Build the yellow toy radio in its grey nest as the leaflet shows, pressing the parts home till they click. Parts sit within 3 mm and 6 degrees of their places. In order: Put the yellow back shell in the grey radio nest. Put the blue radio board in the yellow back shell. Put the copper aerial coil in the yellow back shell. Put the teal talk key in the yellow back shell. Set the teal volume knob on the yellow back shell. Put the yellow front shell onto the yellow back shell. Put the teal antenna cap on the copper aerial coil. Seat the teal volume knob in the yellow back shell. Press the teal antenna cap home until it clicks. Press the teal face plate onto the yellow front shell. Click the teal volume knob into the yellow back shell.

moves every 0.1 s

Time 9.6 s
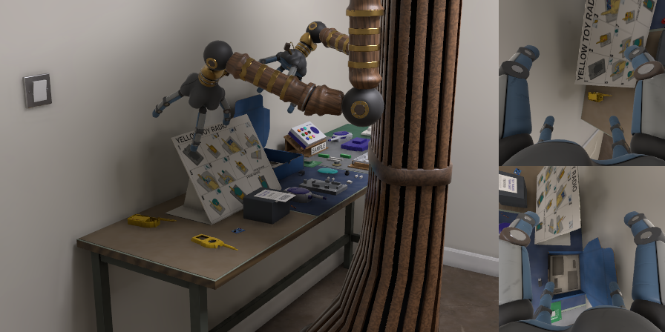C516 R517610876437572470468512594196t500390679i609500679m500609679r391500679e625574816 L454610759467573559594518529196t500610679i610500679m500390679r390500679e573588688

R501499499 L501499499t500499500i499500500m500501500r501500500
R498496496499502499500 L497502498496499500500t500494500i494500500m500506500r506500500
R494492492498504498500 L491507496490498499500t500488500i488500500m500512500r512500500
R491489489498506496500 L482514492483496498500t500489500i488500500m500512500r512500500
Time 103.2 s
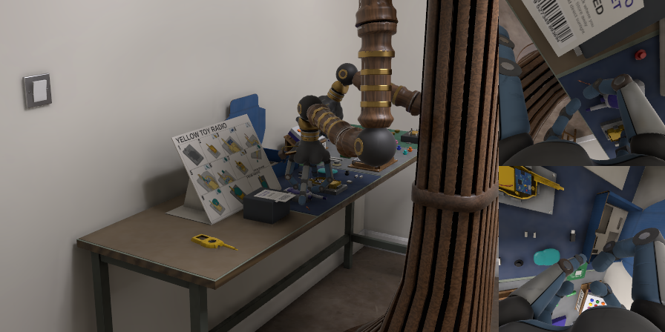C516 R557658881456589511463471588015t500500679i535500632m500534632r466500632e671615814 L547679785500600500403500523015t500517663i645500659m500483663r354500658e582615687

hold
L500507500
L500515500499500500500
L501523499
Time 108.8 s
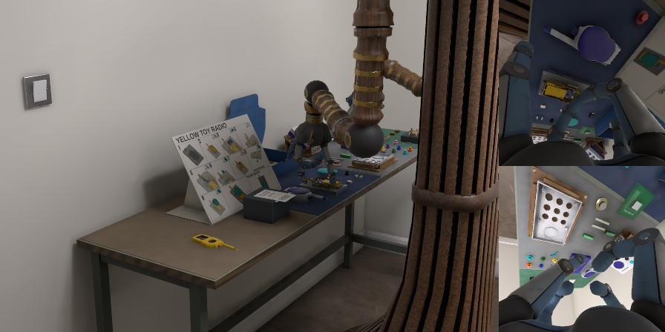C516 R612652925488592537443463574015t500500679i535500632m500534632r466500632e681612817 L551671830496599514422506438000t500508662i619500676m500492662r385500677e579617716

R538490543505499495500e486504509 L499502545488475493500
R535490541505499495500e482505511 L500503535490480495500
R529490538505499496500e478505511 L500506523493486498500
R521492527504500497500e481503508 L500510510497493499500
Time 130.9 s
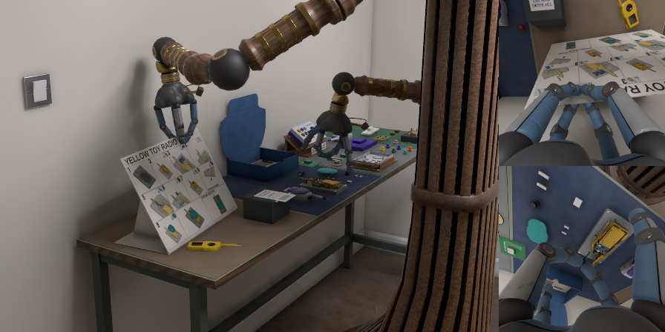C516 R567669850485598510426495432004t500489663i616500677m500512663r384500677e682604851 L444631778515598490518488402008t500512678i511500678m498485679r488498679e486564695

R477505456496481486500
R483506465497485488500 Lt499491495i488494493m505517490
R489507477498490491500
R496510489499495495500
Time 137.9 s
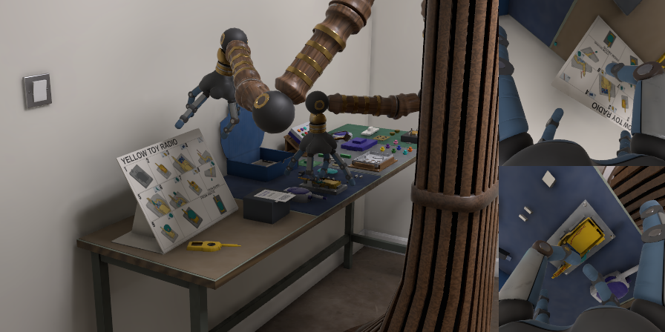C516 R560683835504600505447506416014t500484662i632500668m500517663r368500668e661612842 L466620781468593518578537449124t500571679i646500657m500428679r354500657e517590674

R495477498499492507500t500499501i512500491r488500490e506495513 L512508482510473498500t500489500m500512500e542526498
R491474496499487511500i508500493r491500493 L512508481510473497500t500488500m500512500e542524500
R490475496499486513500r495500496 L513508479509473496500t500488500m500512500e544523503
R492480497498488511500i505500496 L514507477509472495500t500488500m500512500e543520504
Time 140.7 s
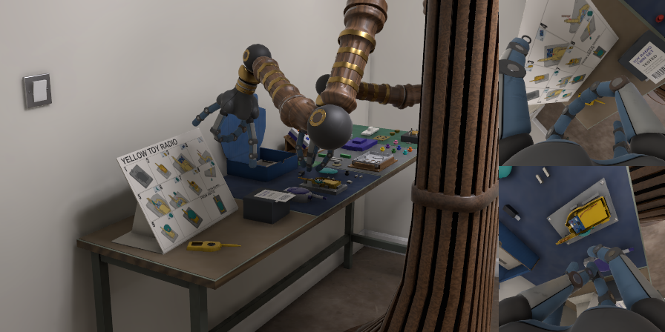C516 R553669833483599501468495405000t500525663i522503677m499529681r476502677e667608852 L478628748463592513561513579000t500511657i623500674m500494654r378500674e547593650

Rt500479514i510497455m501504451r491498459 Li493500503m500501500r506500503
Rt500483511i513499474m501500466r490499477 Lr504500502
Rt500490505m500504487r494499493
Ri505500497m500503496r496500496
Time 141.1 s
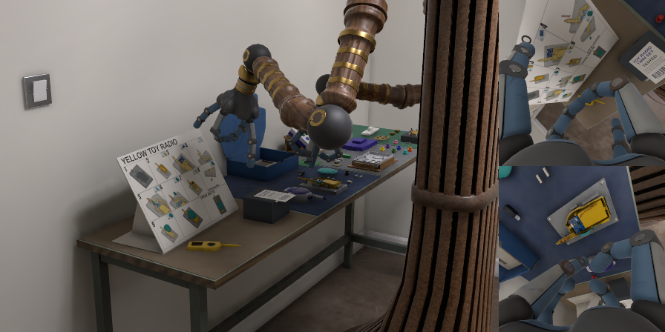C516 R553669833483599501468495405008t500505675i533500633m500533635r468500637e667608852 L478628748463592513561513579000t500511657i616500677m500494654r384500677e547593650

Rr498500495
Lt500507506i523500487m500488509r477500486
Rt500500501 Lt500509506i524500486m500486509
Li521500486r483500489
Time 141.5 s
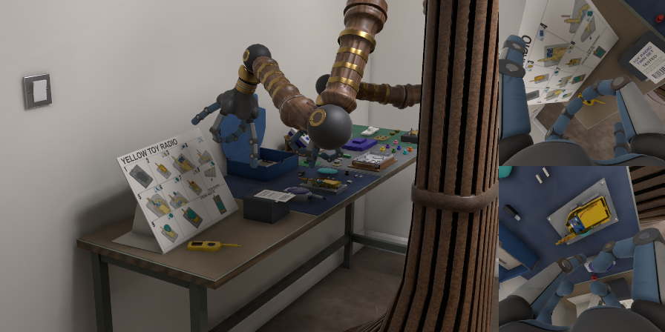C516 R553669833483599501468495405015t500500679i534500632m500534632r466500632e667608852 L478628748463592513561513579012t500517662i634500668m500485661r367500668e547593650

R501499497500502501500 Li512500490m500495502r487500490
R501498491499508503500
R500497483498516505500
R497495474496523507500
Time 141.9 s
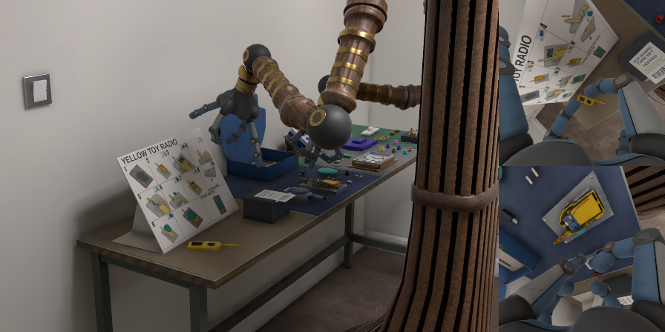C516 R553668829479598502456492410014t500500679i534500632m500534632r466500632e669608849 L478628749463592513561513579020t500520663i645500658m500481663r355500658e547593650

R493493468494527508500
R487491466491528508500 Li501500500
R479488467490526507500
R467484470490523506500e475512470 L501500500
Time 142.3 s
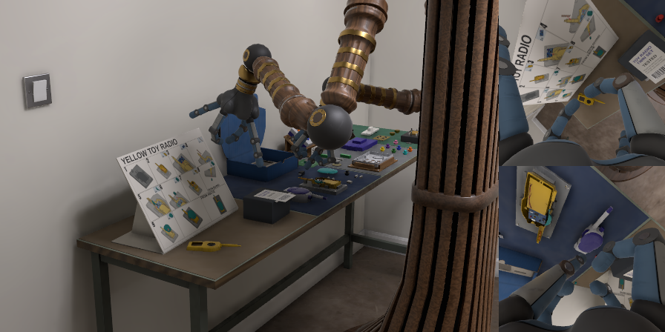C516 R546664815469595501426476437014t500500679i535500632m500534632r466500632e668612839 L478628748463592513561513579020t500520663i646500657m500481663r355500658e547593650

R457481474491519505500e464512466
R451480478493512504500
R448480484496507503500
R447480489498503503500
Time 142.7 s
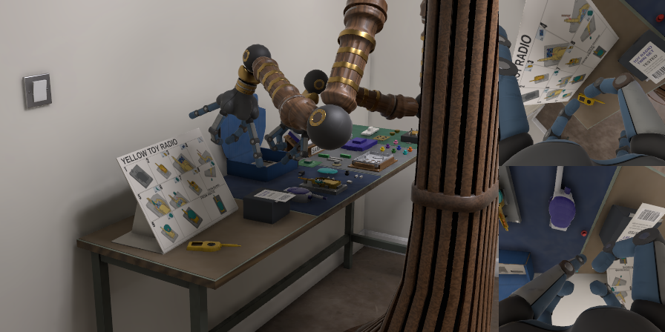C516 R524656805463593498416466457014t500500679i535500632m500534632r466500632e650617822 L478628748463592513560513579020t500520663i646500657m500481663r355500658e547593650

R447481493500498503500
R446482498503493503500
R446484504506489503500
R448488510509483503500
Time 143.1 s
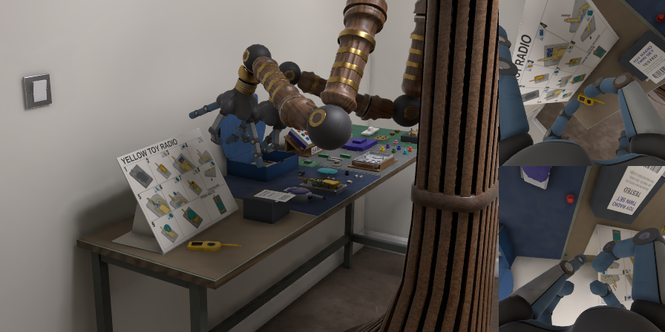C516 R500649804461592498421465449014t500500679i535500632m500534632r466500632e627615804 L478628748463592513560513579020t500520663i646500657m500481663r355500658e547593650

R453493515512477503500
R462498519514474504500
R471502521515473503500e475492494
R477505522515472502500e479493497
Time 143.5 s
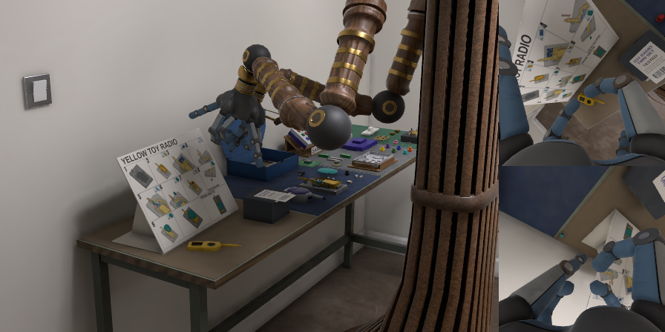C516 R481647812458591500448476418014t500500679i535500632m500534632r466500632e611610798 L478628748463592513561513579020t500520663i646500657m500481663r355500658e547593650

R479508522515472502500e482493502
R482511522516473502500e485494505
R482514521517473501500
R481517520517473501500
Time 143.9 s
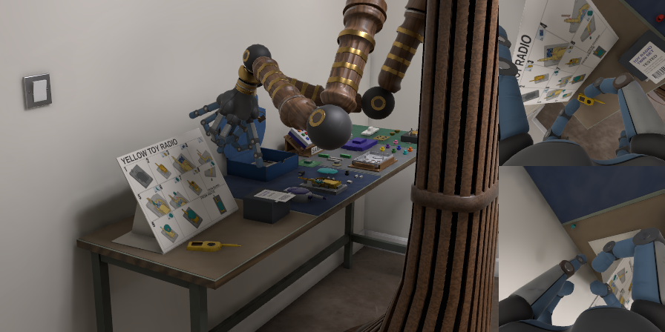C516 R472652821457590503486497401014t500500679i535500632m500534632r466500632e603607799 L478628748463592513560513579020t500520663i646500657m500481663r355500658e548592650

R480519518517473501500
R478522517518474501500
R475525515519475502500
R473530512520476503500
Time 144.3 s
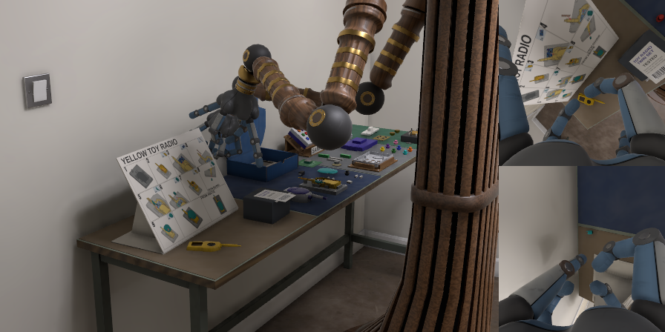C516 R460661828454589509525522406014t500500679i535500632m500534632r466500632e595604803 L478628748463592513561513579020t500520663i646500657m500481663r355500658e548592649

R474533510521479504500
R477534507519483505500
R483531504515487504500
R492525501509493503500
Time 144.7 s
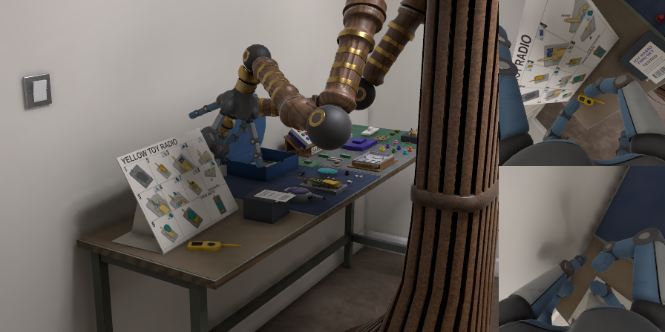C516 R449675832447583519546547424014t500500679i535500632m500534632r466500632e589600805 L478628748463592513561513579020t500520663i646500657m500481663r355500658e548592649

R499518500e495497498
R503510500501499501500
hold
hold
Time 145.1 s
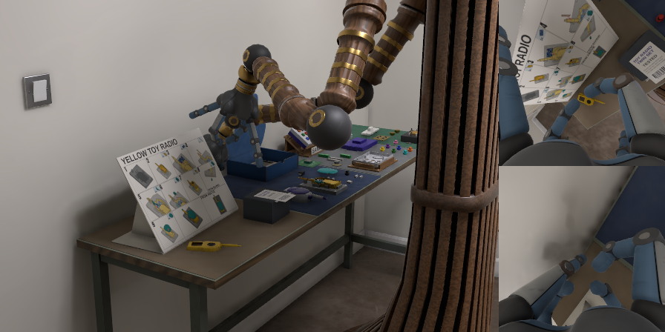C516 R448680832445581521547550427014t500500679i535500632m500534632r466500632e588600805 L478628748463592513561513579020t500520663i646500657m500481663r355500658e548593649

hold
R502506501
R503511502
R504514503
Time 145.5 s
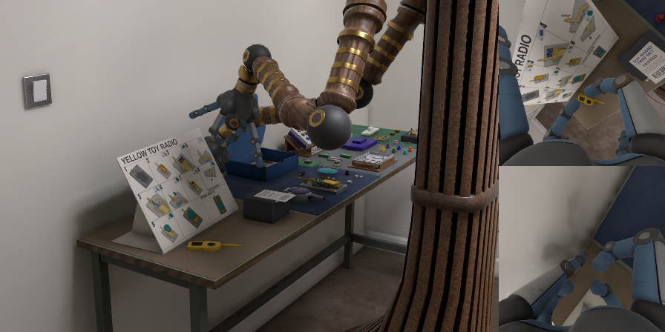C516 R448683833446581521547550427014t500500679i535500632m500534632r466500632e587600805 L478628748463592513561513579020t500520663i646500657m500481663r355500658e548593650

R503513503
R502510502
R501506500
hold
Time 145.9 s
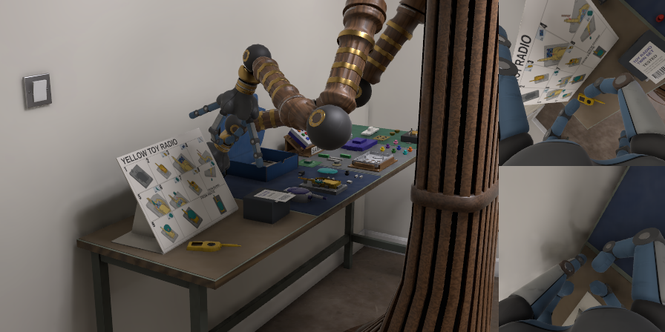C516 R449688833445581521547550427014t500500679i535500632m500534632r466500632e586599806 L478628748463592513561513579020t500520663i646500657m500481663r355500658e548593649

hold
hold
hold
R501503501498501497500
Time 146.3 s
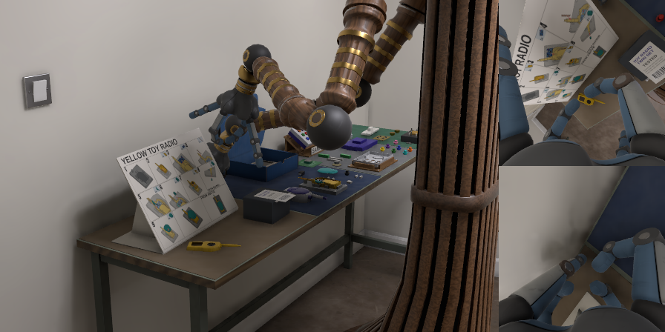C516 R449688833446582520547549427014t500500679i535500632m500534632r466500632e586599806 L478628748463592513561513579020t500520663i646500657m500481663r355500658e548593649

R502505501496502494500
R502504500496502494500
R504503499497502495500
R506501499
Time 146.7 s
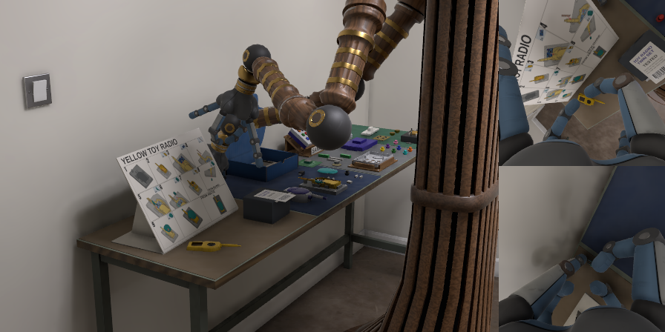C516 R450691833453587518548542423014t500500679i535500632m500534632r466500632e581595807 L478628748463592513561513579020t500520663i646500657m500481663r355500658e548593649

R507499499
R508498498
R510499497
R512499497
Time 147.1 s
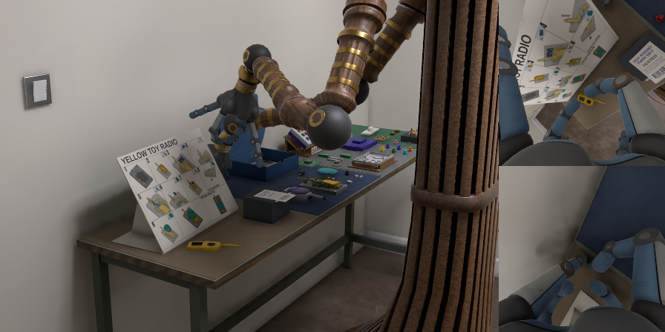C516 R453690832453587518548542423014t500500679i535500632m500534632r466500632e584598806 L478628748463592513561513579020t500520663i646500657m500481663r355500658e548593649

R514499496
R516500496
R517499495
R517499495
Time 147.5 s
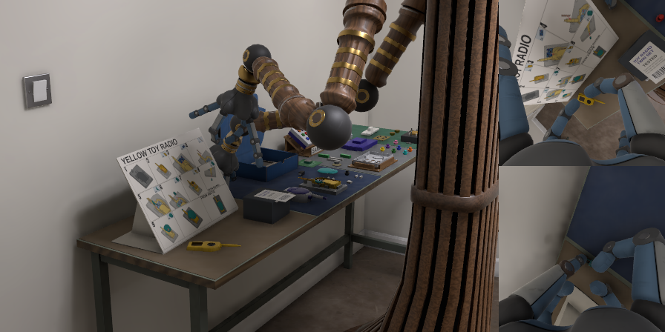C516 R459690830453587518548542423014t500500679i535500632m500534632r466500632e592603805 L478628748463592513561513579020t500520663i646500657m500481663r355500658e548593650

R516500496
R515499496
R516499495
R517500495
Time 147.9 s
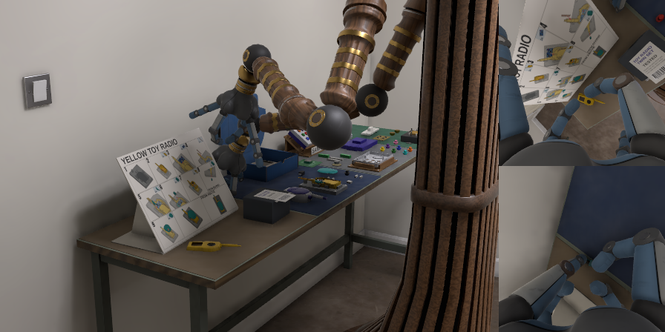C516 R466690828453587518548542423014t500500679i535500632m500534632r466500632e600606805 L478628748463592513561513579020t500520663i646500657m500481663r355500658e548593650

R516500495
R516499495e513505497
R516499496e513505497
R516500496
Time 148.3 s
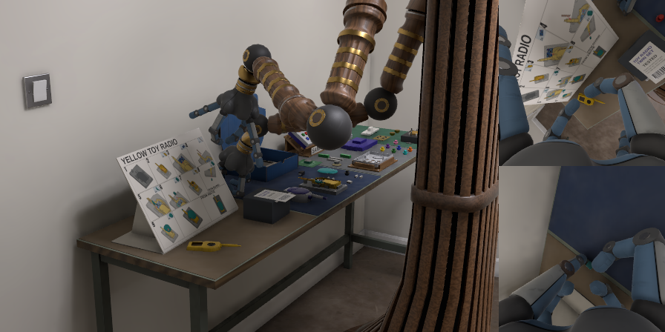C516 R473690826453587518548542423014t500500679i535500632m500534632r466500632e607610804 L478628748463592513561513579020t500520663i646500657m500481663r355500658e548593650

R516499496
R516499495
R514499496
R506496499
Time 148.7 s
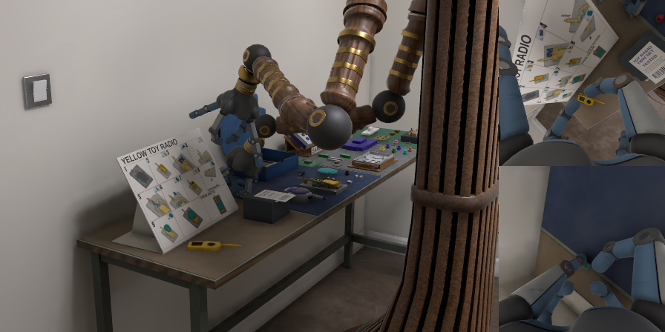C516 R478690824453587518548542423014t500500679i535500632m500534632r466500632e614612805 L478628748463592513561513579020t500520663i646500657m500481663r355500658e548593650

R498491501
R497483502
R499477501
R501476501
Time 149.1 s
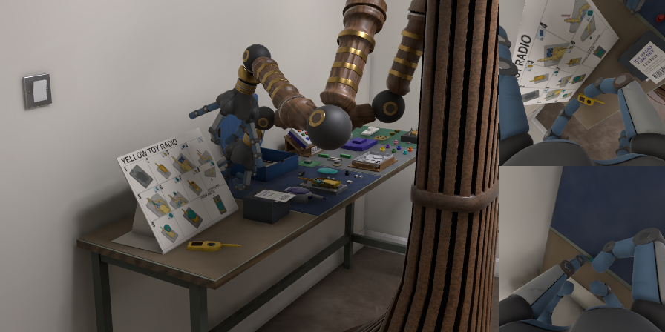C516 R477682824453587518548542423014t500500679i535500632m500534632r466500632e614612805 L478628748463592513561513579020t500520663i646500657m500481663r355500658e548593650

R502480500
R501488500
hold
hold
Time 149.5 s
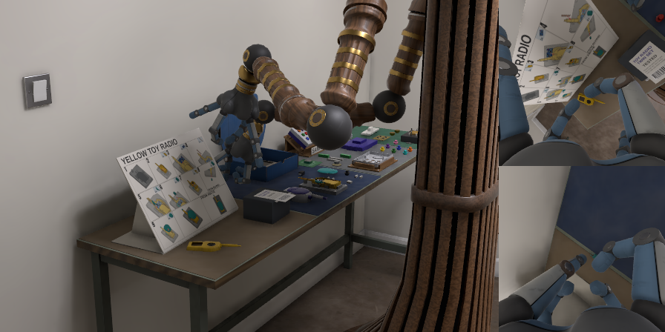C516 R477678824453587518548542423014t500500679i535500632m500534632r466500632e614612805 L478628748463592513561513579020t500520663i646500657m500481663r355500658e548593650

hold
R509498506496501500500 L504502508e490496500
R518496512491503500500 L508505519e478492501
R529494520489507499500 L513510531501499500500e464488506
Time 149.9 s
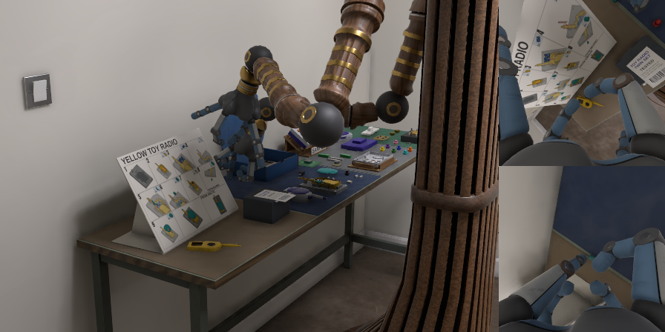C516 R482677827454588512546535418014t500500679i535500632m500534632r466500632e617613807 L480630754463592513560513579020t500520663i646500657m500480663r355500658e543591650

R538492526489510499500 L516515541e456489514
R544491529490512499500 L517518548502501499500e467501527
R548491532492514499500 L518520551503502497500e485515537
R549490532494515499500 L518521551503503496500e496520540
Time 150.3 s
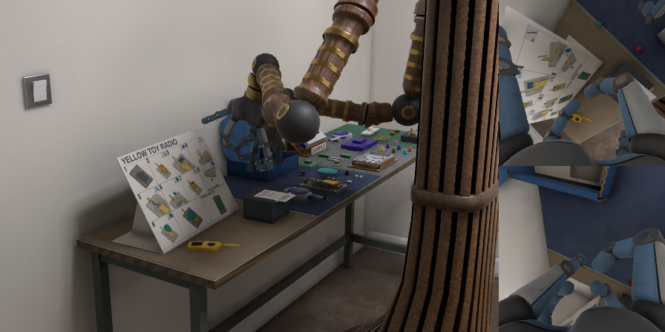C516 R502674840457590509529523407014t500500679i535500632m500534632r466500632e632616812 L487639775467593516561509578020t500520663i646500657m500480663r354500658e530592661

R550491532495516499500 L515523551503503496500e499520541
R549491531496515499500 L510525552502503496500e498519544
R547492531497515498500 L506526550501503497500e497517546
R541493527498513498500 L502523543498503497500e496512544
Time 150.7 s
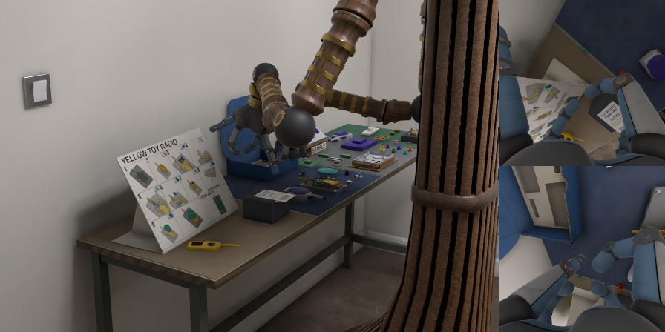C516 R522670853461591513507517402014t500500679i535500632m500534632r466500632e649617817 L492650797473595518565504576020t500520663i646500657m500480663r354500658e528600681

R534494522498511499500 L498520535496502496500e493507542
R530494519498510499500 L497518530495502496500e490503540
R528495518498509499500 L495518526494501496500e487499538
R526495516499508499500 L492517522493501495500e483494537
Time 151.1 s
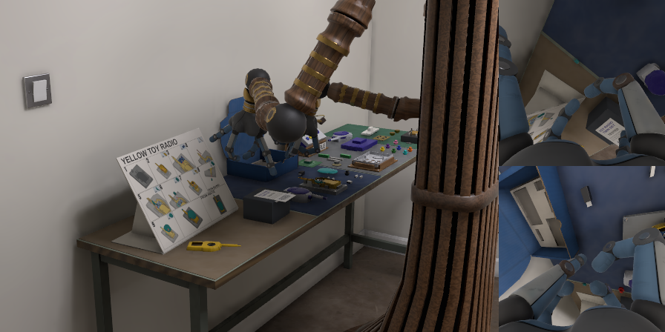C516 R535668861464592516493514401014t500500679i535500632m500534632r466500632e659616819 L490659810481598509567507574020t500520663i646500657m500480663r354500658e524601700

R525495515499508499500 L491517520493501495500e477489536
R524495515499508500500 L490516520493501495500e472483536
R530495520499509499500 L486520519492501494500e474482538
R540492526499513499500 L480527516492501493500e479482540
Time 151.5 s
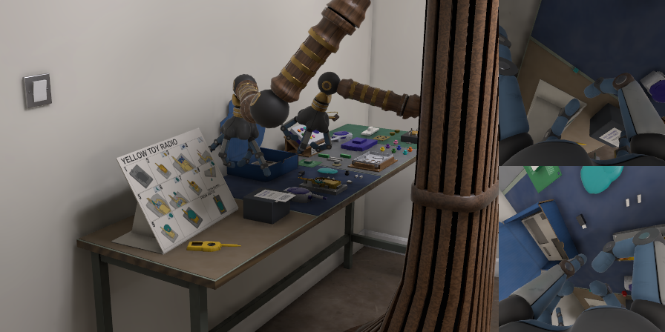C516 R548665870467592519479513403014t500500679i535500632m500534632r466500632e667615820 L485668818490599495569510572020t500520663i646500657m500480663r354500658e513595717

R547491531497515499500 L482527510495500495500e488488530
R548491532495514498500 L490520503e497495514
R545491531492513496500 L497512498
R540491529488512495500 L499504497501501500500
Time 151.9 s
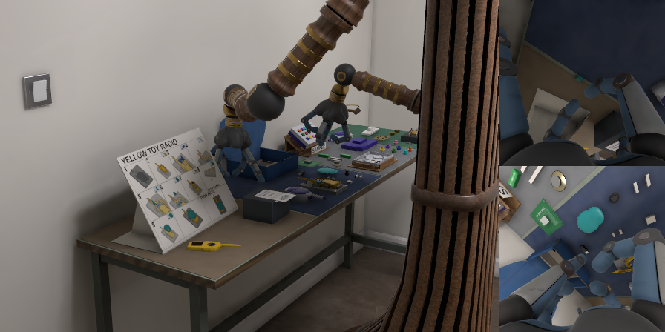C516 R569662883474595516459505409014t500500679i535500632m500534632r466500632e675613819 L481676820493599492569511572020t500520663i646500657m500480663r354500658e511592725

R530494524488509495500
R520496518489506496500
R511497510493503497500
hold
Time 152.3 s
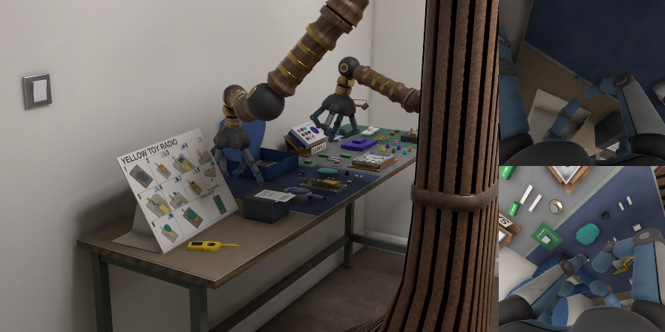C516 R577660890479598505452494412014t500500679i535500632m500534632r466500632e667615818 L481676820493599492570510571020t500520663i646500657m500480663r354500658e511592725

L501499499
hold
hold
hold
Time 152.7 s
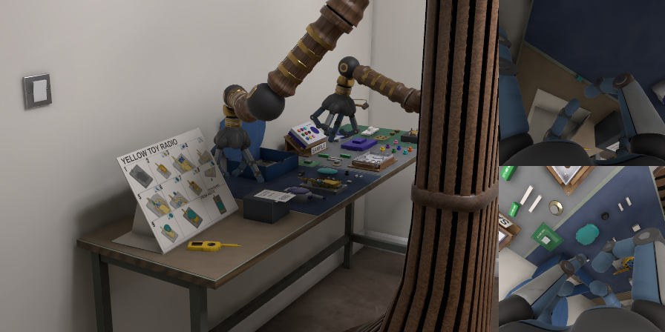C516 R577660890480598505452495412014t500500679i535500632m500534632r466500632e667615818 L481676820493599492569510571020t500520663i646500657m500480663r354500658e511592725

R500500499 L500500499
R500500498 L499500498
hold
hold
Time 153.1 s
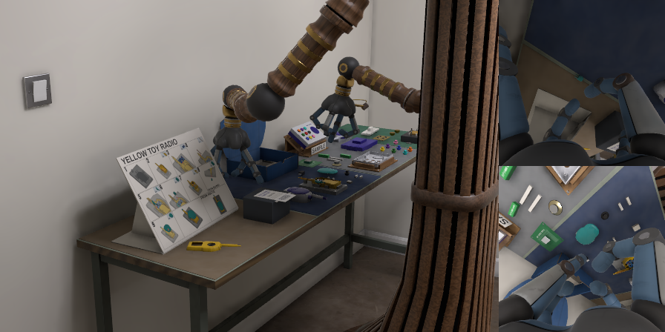C516 R576660889480598505452495412014t500500679i535500632m500534632r466500632e667615818 L480677820493599492569510571020t500520663i646500657m500480663r354500658e511592725

R500499499 L501500499
L499505500
L496512500500499501500
L494520500
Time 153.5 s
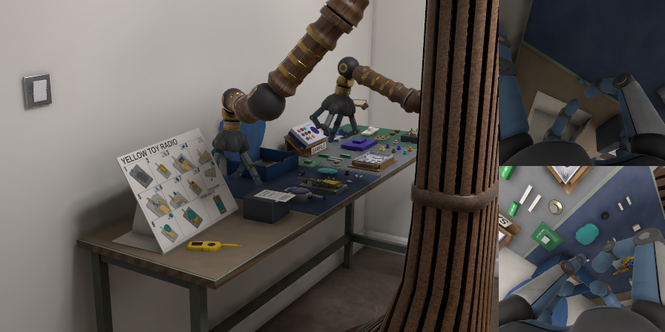C516 R576660889480598505452495412014t500500679i535500632m500534632r466500632e667615818 L479681820493599492569511572020t500520663i646500657m500480663r354500658e511592726

L494525501
L497524500
L499520499e501500507
L501515499
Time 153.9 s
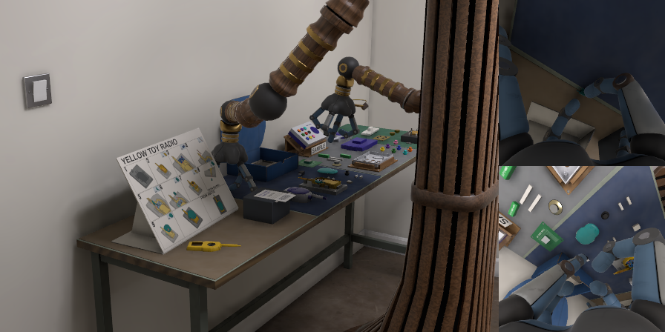C516 R576660890480598505452495412014t500500679i535500632m500534632r466500632e667615818 L477691820493599492569511572020t500520663i646500657m500480663r354500658e513592730

L500509499
L501504499
hold
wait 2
Lt500495500m500505500
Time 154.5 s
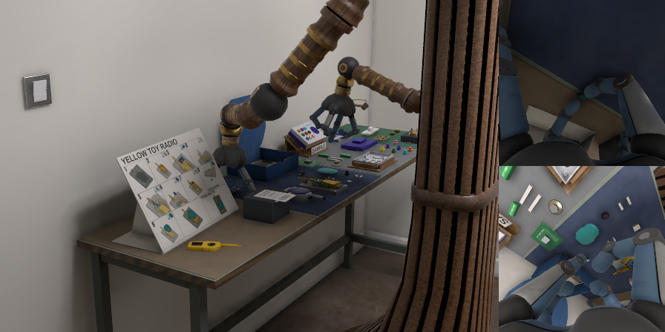C516 R576660890480598505452495412014t500500679i535500632m500534632r466500632e667615818 L478693820493599492569511572020t500520663i646500657m500480663r354500658e513593730

hold
Lt500495500m500505500
Lt500495500m500505500
Lt500495500m500505500
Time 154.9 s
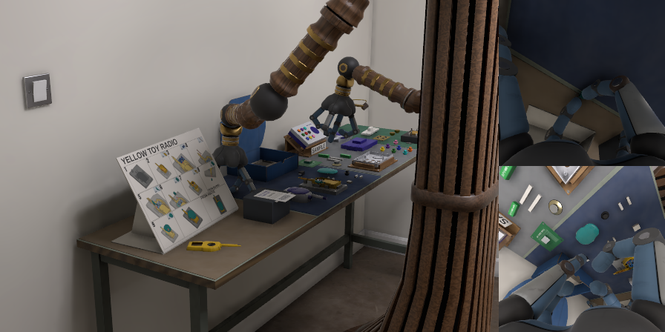C516 R576660890480598505452495412014t500500679i535500632m500534632r466500632e667615818 L478693820493599492569511572008t500513663i646500657m500486663r354500658e513593730

Lt500495500m500505500
Lt500498498m500504497
Lt500498497i497500503m500506495r504500503
Lt500497498i495500504m500507495r506500505
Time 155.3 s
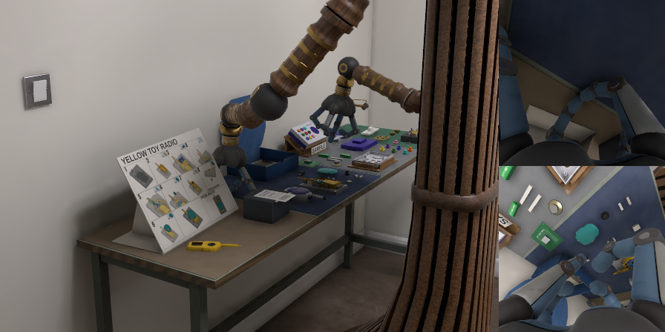C516 R576660890480598505452495412014t500500679i535500632m500534632r466500632e667615818 L477693820492599492569511572000t500510661i646500658m500490662r355500659e513593730

Lm500505498r507500505
Li496500503m500503499r506500504
Li495500504r504500503
Lt500498499i495500504r502500502
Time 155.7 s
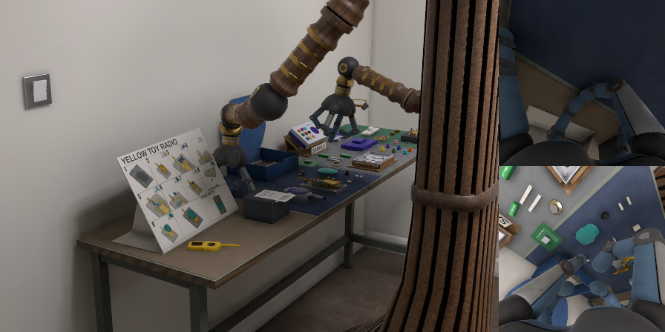C516 R576660890480598505452495412014t500500679i535500632m500534632r466500632e666615818 L478693820493599492569511572000t500508661i640500663m500492661r363500664e513593730

Lt500499499i497500502m500501498r500500501
L500498499t500504501i503500498m500496500r496500497
Lt500510501i508500493m500490501r492500494
Lt500511502i508500493m500489502r492500493
